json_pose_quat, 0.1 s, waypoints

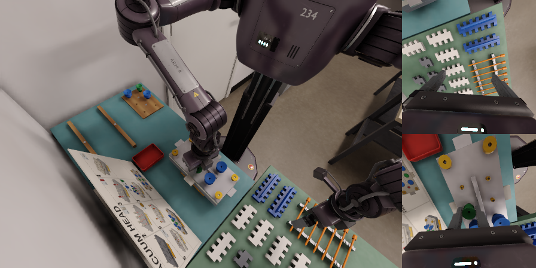R 439 -42 125, 0 0 -100, -90 43 0, 30. L 401 330 182, 0 0 -100, -82 57 0, 110. Base. Camera 690 57 740, -51 -23 -83, -53 84 9
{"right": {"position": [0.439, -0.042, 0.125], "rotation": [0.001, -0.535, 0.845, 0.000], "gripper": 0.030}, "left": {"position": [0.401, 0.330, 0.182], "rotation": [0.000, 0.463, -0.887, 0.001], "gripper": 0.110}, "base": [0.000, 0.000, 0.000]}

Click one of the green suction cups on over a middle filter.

{"right": {"position": [0.439, -0.043, 0.122], "rotation": [-0.001, -0.534, 0.846, -0.002], "gripper": 0.000}, "left": {"position": [0.401, 0.331, 0.182], "rotation": [0.000, 0.459, -0.889, 0.001]}}
